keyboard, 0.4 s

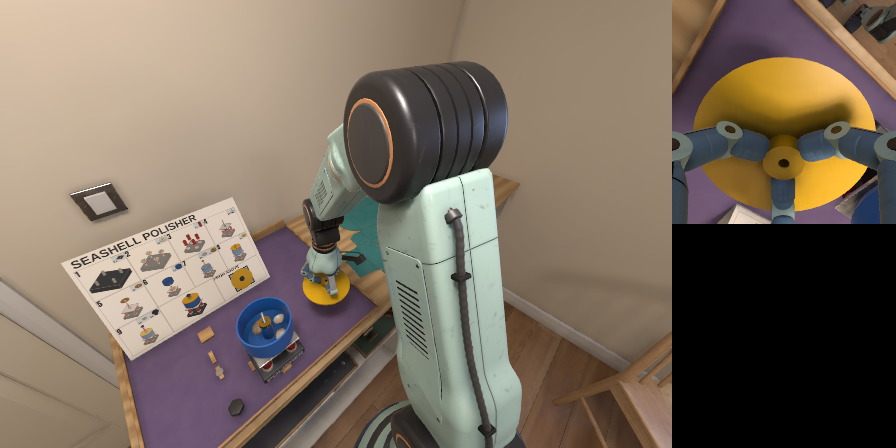R -28 580 436, 0 100 0, -63 0 -78, 23, tips 0 -20 132, 17 9 132, -17 9 132. Base. Camera 1571, 0 64 77, 100 0 0

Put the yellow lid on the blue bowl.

> a64 r68 s55 x15
